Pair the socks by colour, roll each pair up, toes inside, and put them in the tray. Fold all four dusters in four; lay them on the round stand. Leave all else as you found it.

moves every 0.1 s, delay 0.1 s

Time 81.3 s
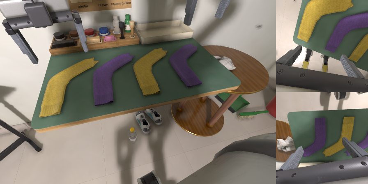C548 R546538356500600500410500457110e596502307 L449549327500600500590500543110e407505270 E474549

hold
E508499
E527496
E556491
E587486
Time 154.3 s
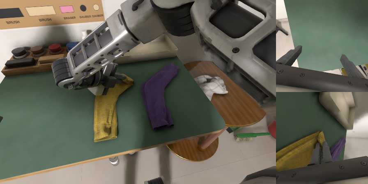C548 R485587348554561558542421544006e516514313 L404568294504597525599500484110e369526217 E485548

R500499500500500500514
R499496499499500500500
R497492496
R493489492
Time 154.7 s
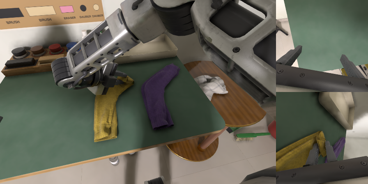C548 R485586347554562557542421545020e516513313 L404568294504597525599500484110e369526217 E485548

R490489489499499501500
R492490492496499503500
R497492497494500506500
R500494500493501507500
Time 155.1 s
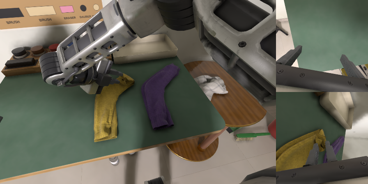C548 R481582344552564556543423548020e516511312 L404568294504597525599500484110e369526217 E485548

R500494500492500507500
R500495501492500507500
R501496501492500507500
R501496501492500508500
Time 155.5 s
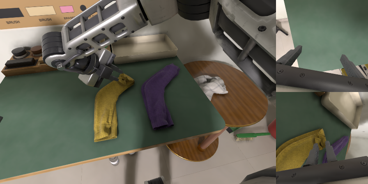C548 R481579344545575548551434555020e522508314 L404568294504597525599500484110e369526217 E485548

R501496501492500508500
R502498502492500507500
R502499502492500507500
R502500501492500507500
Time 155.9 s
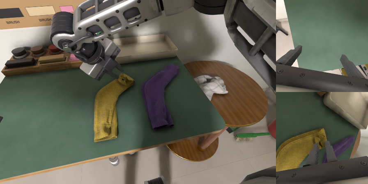C548 R482578345535586537559450563020e532507317 L404568294504597525599500484110e369526217 E485548

R501500501492500507500
R501501502492500507500
R501501502492500507500
R502501502492500507500
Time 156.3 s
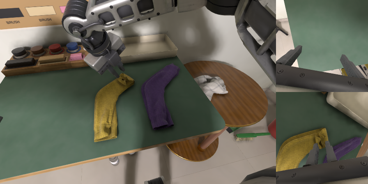C548 R482577345526593527563462568020e537508319 L404568294504597525599500484110e369526217 E485548

R502501502492500508500
R502501502492500507500
R502501502493500507500
R502501502493501507500
